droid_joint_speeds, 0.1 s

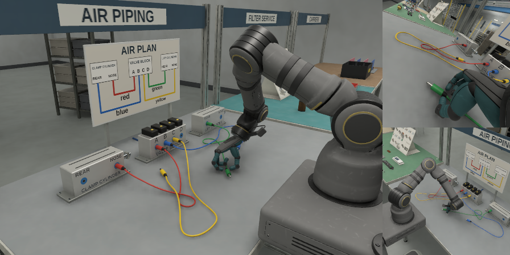R joints -15 57 -51 114 89 81 -126, 393 -55 1, -23 23 -95, 71 70 -1, 10, tips 14 23 90, 15 55 91, 5 36 63. Torso joints 589. Base. Camera -11 650 450, 57 -74 -35, -79 -61 1

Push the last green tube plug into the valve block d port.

[0.00, 0.00, 0.00, 0.00, 0.00, 0.00, 0.00, 0.87, 0.000, 0.000, 0.000, 0.000, 0.000, 0.000, 0.000, 0.000, 0.000, 0.000, 0.000, 0.000, 0.00]
